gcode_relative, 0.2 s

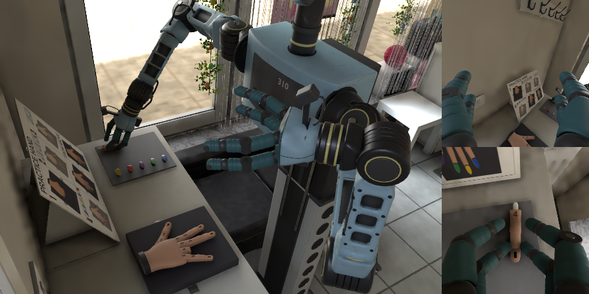R 405 -451 932, 49 -10 -87, -20 -98 0, 25, tips 19 -21 132, 19 20 131, -19 14 130, -19 -14 130. L 411 229 1452, 61 -79 -10, -78 -62 11, 112, tips 19 66 131, 19 -66 131, -19 -66 131, -19 66 131. Base. Camera 695 618 1804, -44 -63 -63, -85 53 6

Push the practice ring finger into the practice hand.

T1 G91 G1 X0.0 Y0.0 Z0.0 A0.0 B0.0 C0.0 S25.5
